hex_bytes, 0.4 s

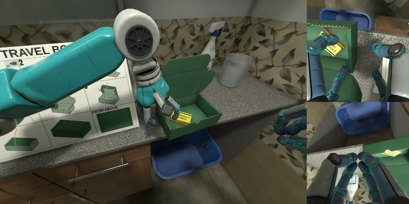R 243 181 112, 8 91 40, -69 -24 68, 7, tips 0 -10 123, 10 0 127, 0 10 123, -10 0 123. L 14 254 233, 21 98 8, -39 15 -91, 52, tips 0 33 124, 48 0 123, 0 -33 123, -48 0 123. Base. Head 12 42. Camera 357, 0 67 74, 100 0 0

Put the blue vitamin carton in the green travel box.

800800800800800800F1B800800800800800800800800800800800800588B346F98C495B7E9952800800800800800800800800800800800800800800800800800
